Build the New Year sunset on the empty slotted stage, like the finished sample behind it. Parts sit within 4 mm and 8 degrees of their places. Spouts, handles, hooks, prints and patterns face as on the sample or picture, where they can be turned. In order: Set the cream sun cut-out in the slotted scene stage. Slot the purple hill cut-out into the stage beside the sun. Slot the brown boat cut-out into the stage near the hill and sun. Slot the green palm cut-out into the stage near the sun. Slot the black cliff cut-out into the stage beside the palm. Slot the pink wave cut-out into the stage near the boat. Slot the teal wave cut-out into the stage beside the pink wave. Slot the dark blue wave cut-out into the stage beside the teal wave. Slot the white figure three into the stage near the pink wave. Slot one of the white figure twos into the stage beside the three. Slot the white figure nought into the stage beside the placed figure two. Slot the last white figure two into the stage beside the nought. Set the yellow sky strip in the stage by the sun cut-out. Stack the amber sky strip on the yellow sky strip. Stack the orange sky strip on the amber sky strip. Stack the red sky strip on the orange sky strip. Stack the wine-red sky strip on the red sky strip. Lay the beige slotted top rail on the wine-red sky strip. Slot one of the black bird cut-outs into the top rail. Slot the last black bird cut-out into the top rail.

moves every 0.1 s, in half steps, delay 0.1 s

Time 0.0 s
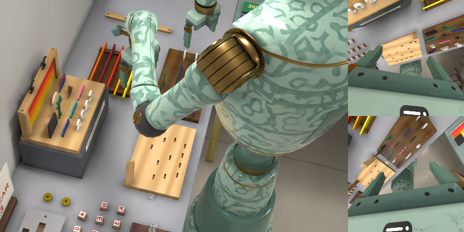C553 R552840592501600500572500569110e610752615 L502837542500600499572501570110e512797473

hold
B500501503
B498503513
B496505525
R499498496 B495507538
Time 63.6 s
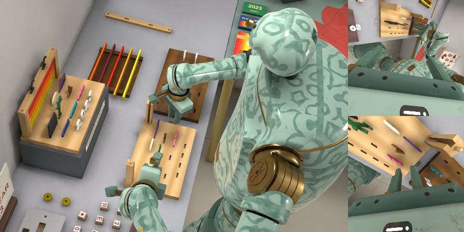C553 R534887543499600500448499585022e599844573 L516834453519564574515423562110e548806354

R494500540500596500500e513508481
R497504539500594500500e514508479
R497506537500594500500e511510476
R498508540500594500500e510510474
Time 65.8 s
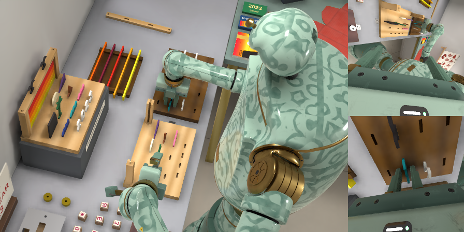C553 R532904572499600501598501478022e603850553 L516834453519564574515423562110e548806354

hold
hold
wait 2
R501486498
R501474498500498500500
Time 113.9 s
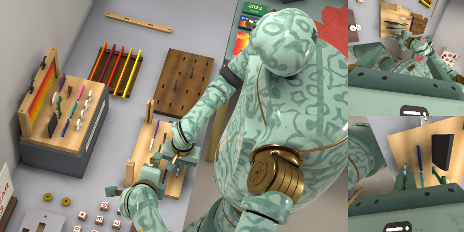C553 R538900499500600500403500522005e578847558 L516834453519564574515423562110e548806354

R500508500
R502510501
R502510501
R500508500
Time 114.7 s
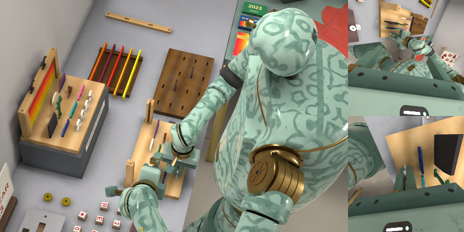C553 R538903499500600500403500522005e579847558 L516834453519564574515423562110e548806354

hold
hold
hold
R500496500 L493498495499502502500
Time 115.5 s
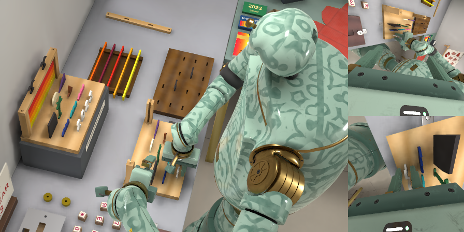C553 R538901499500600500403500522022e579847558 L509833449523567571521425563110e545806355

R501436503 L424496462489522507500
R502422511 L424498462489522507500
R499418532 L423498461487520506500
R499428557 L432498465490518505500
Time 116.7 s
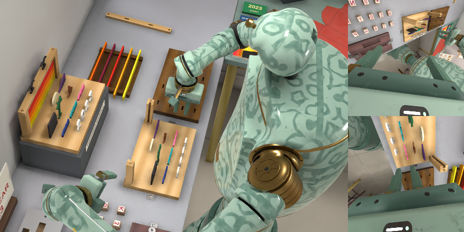C553 R538868537500600500403500522022e584831589 L483832435535577554542436565110e525800369

R500496511 L501500498
hold
hold
hold
B500498502
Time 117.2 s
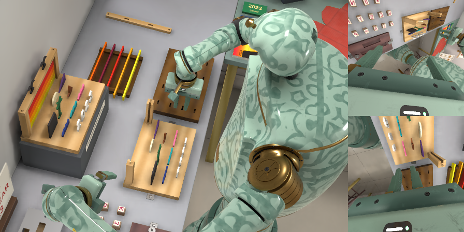C553 R538867540500600500403500522022e585828592 L483832435535577554542436565110e525800369

B499491508
B498482516
B498473524
L502496507500500500500 B498465530
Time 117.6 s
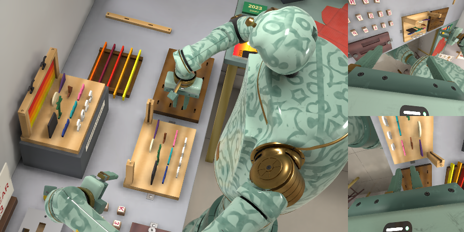C553 R537867541500600501402500520022e583828595 L484833435533577555540436566110e529800371

B498458536
L501500503 B497454541
B497452543
B497450544
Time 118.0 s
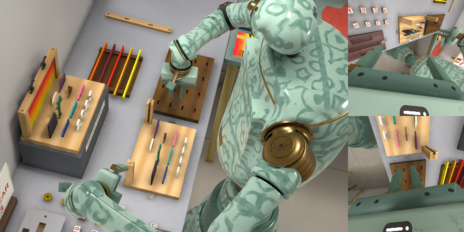C553 R533867552500600500400500510022e573828610 L492832441527577558533436569110e543800382

B497451543
B498454540
B498460536
B498466530
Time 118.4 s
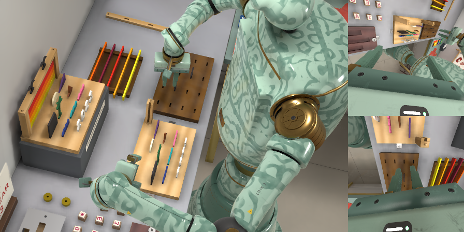C553 R528867565500600500400500497022e560828627 L501832449519577561523436573110e559800396

B498473523
B498482515
B499492507
hold
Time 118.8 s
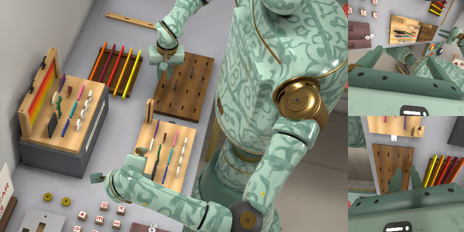C553 R523867571500600500401500489022e551828635 L506832454515577562518436575110e567800405

hold
hold
hold
R493506512500502500500
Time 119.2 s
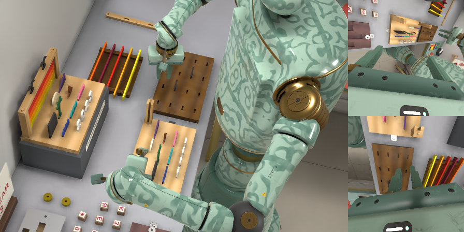C553 R523867571500600500401500489022e550828636 L506833454515577563518436575110e568800406

R482516526500506500500
R467528545500514500500
R454540564500518500500
R445548576500520500500e536498517
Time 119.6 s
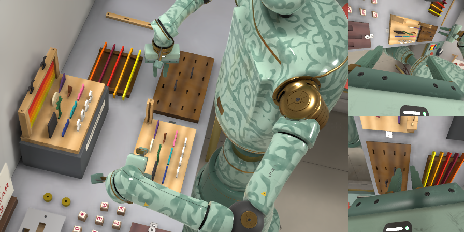C553 R519871576500600500400500494022e554828638 L506832454515577562518436575110e568800406

R441550581499522502500e532502512
R441554581501522503500e521504506
R442560579502522501500e511506498
R449564571500520500500e506512489
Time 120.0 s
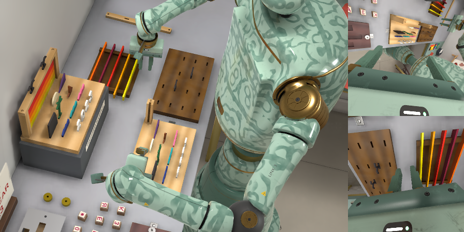C553 R506882593500600500401500510022e560828641 L506832454515577562518436575110e568800406

R457564559499516502500
R474552535501510503500
R488536515
R497520503
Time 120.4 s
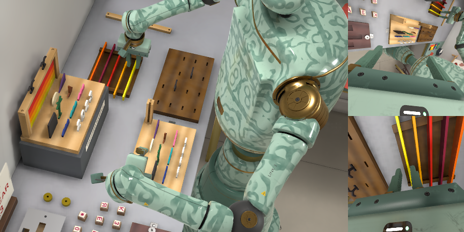C553 R497895606500600500402500522022e560830638 L506832454515577562518436575110e568800406

hold
hold
hold
R501510498
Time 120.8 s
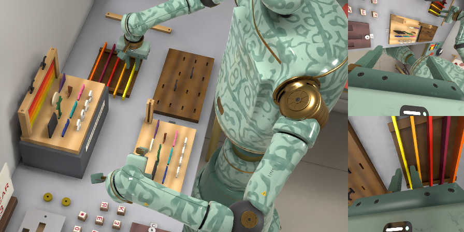C553 R496898606500600501402500522022e561831638 L506832454515577562518436575110e568800406

R499522497
R499532496
R499536497
R500530500500500500500
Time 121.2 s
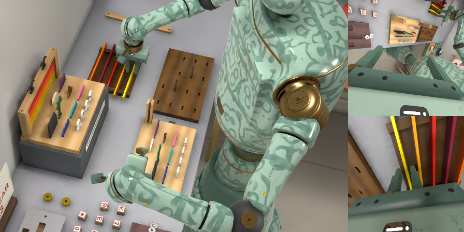C553 R496903606500600501402500522022e561833636 L506832454515577562518436575110e568800406

R503522499
R501512498
hold
hold
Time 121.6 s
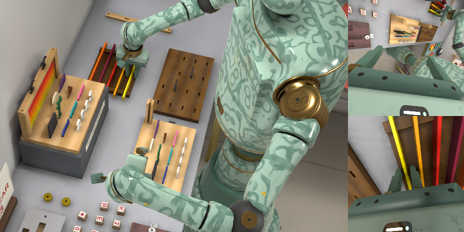C553 R496908606500600501402500522022e560835633 L506832454515577562518436575110e568800406

hold
R502498501500500500478
hold
hold
hold
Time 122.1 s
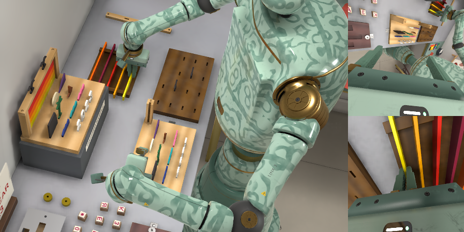C553 R496907606500600501402500522005e560835633 L506832454515577562518436575110e568800406

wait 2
R500488500
R501472498
R502456490
R504446472
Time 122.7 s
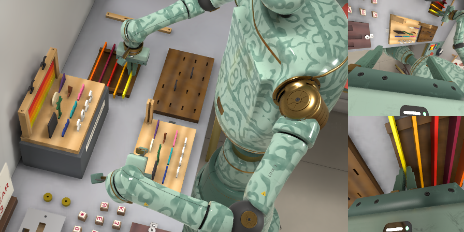C553 R496903605500600501402500522005e560834635 L506832454515577562518436575110e568800406

R505438444e488502493
R509438422e480508480
R510442408e470512470
R510446402e466514460
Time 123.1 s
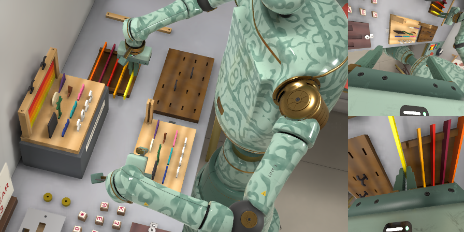C553 R498890592500600501402499522005e558833634 L506832454515577562518436575110e568800406

R511452398e460516452
R511456398e457514448
R512460396e453510443
R513460394e451506436
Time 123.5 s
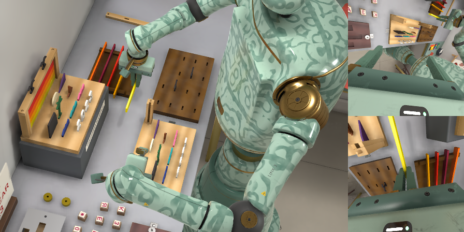C553 R501880570500600501402499522005e550837624 L506832454515577562518436575110e568800406

R513464394e452504432
R511468393
R512470391e440484431
R511474393e445480429
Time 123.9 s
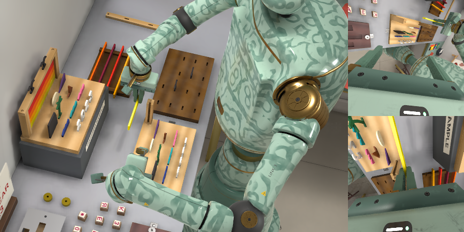C553 R503873546500600501402500522005e539837608 L506832454515577562518436575110e568800406

R512482396e465488421
R512492407e484498422
R509508433
R505520462
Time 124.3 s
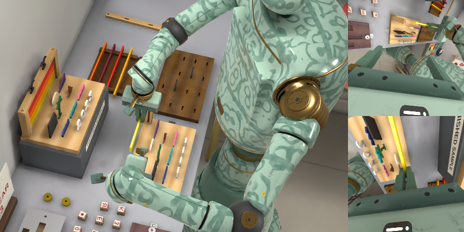C553 R506870525500600501402500522005e530834591 L506833454515577562518436575110e568800406

R504520484497500501500
R503516499
R502510501
R500506500
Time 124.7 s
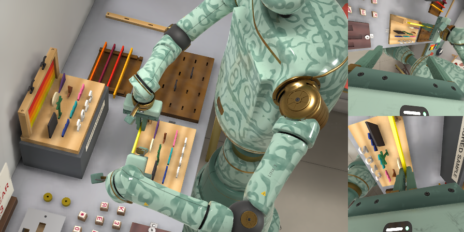C553 R506874522499600500402499522005e532836586 L506832454515577562518436575110e568800406

hold
hold
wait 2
R501504503
R501506503
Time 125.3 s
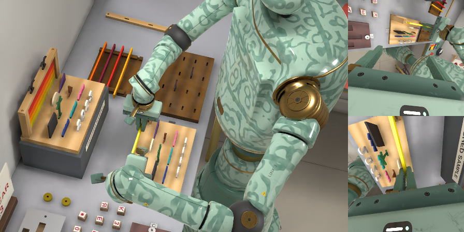C553 R506875521499600500402499522005e533836586 L506832454515577562518436575110e568800406

R500506500
R500504500
R500506500
R500508500
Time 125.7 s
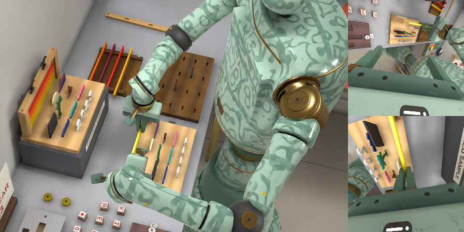C553 R506876522500600500402500522005e533837587 L506832454515577562518436575110e568800406

R502512501
R502512501
R500508500
R500506500
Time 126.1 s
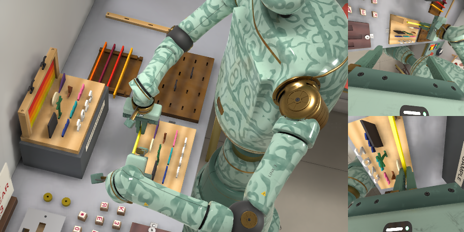C553 R506879522499600500402499522005e534838587 L506832454515577562518436575110e568800406

hold
hold
hold
R502508501
R502520501
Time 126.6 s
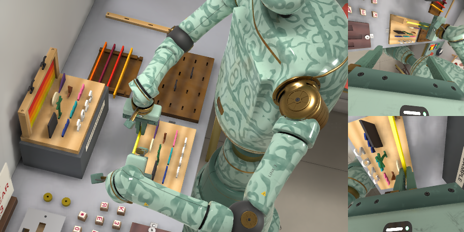C553 R506880522500600500402500522005e535838586 L506832454515577562518436575110e568800406

R502534501
R499546502
R499552502
R502552501
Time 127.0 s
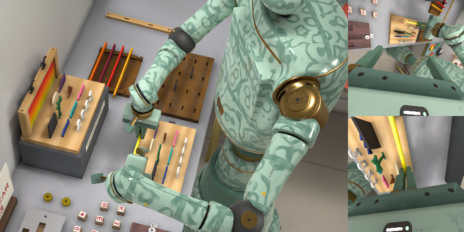C553 R506887522500600500402500522005e537839586 L506832454515577562518436575110e568800406

R502552501
R502552501
R502544501
R502534501
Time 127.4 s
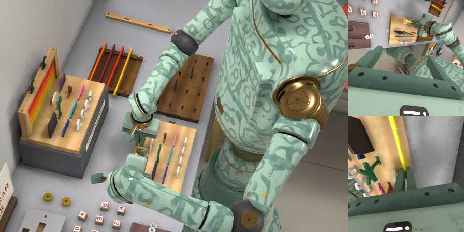C553 R506899522500600500402500522005e539841586 L506832454515577562518436575110e568800406

R502522501
R500514500498500499500
R499508502
hold
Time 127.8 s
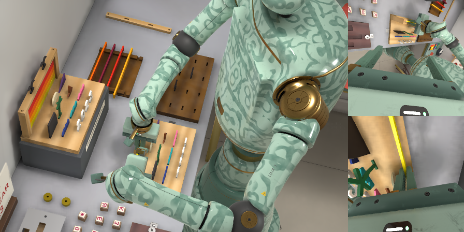C553 R506904522500600499402500522005e540841586 L506832454515577562518436575110e568800406

hold
R501502503502500501517
hold
R500500500
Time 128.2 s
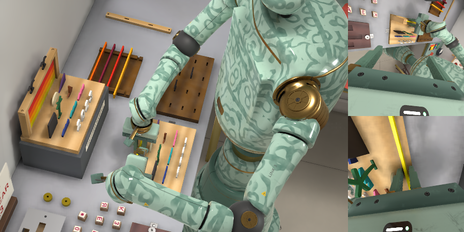C553 R506905522499600499402500522022e540841586 L506832454515577562518436575110e568800406

hold
R501496498
R500494500
R500486500
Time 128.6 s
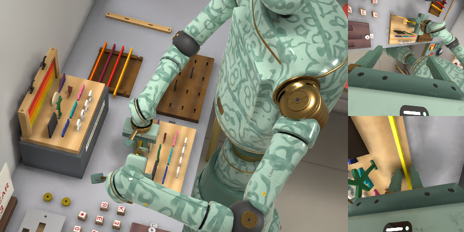C553 R506904522500600499402500522022e540841585 L506832454515577562518436575110e568800406

R499478502
R501462504
R501440509
R502420524
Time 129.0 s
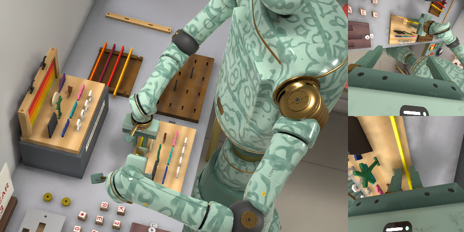C553 R506898522499600499402500522022e539841587 L506832454515577562518436575110e568800406

R502408547
R500412570e490488558
R498424589
R495442602503500499500
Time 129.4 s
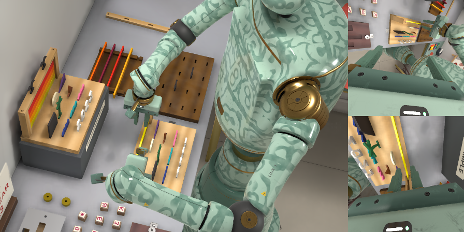C553 R506879534499600499402499522022e537839596 L506832454515577563518436575110e568800406

R492460612
R486478616e517474593
R483494619e535480587
R481510618e544482580
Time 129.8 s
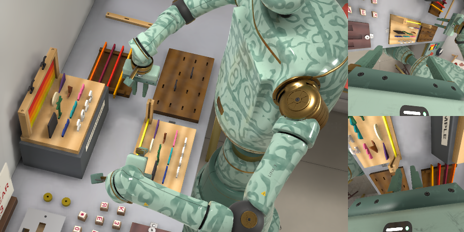C553 R503871558499600499402499522022e538833616 L506832454515577563518436575110e568800406

R478524615e548486568
R475536610e547490553
R473546605e543492541
R470558600e537496528
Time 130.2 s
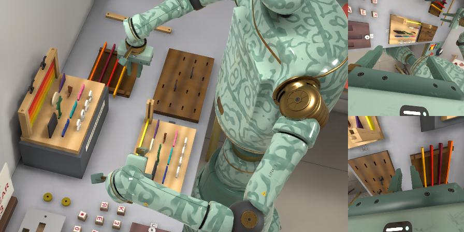C553 R498877582500600500402500522022e548830632 L506832454515577562518436575110e568800406

R470568594e529502515
R470574583502500501500
R472580573
R478576554
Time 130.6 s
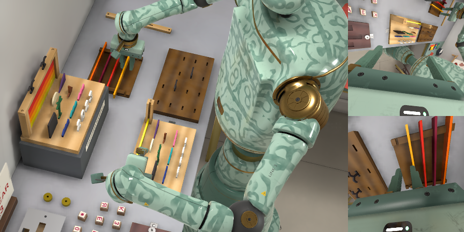C553 R491892602500600500402500522022e554830636 L506832454515577562518436575110e568800406

R487562529
R493548512
R497536501
R501524498
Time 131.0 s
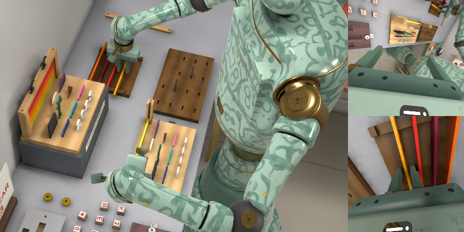C553 R488905608500600500402500522022e554833632 L506832454515577562518436575110e568800406

hold
R501502498
hold
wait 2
R500500500500500500478
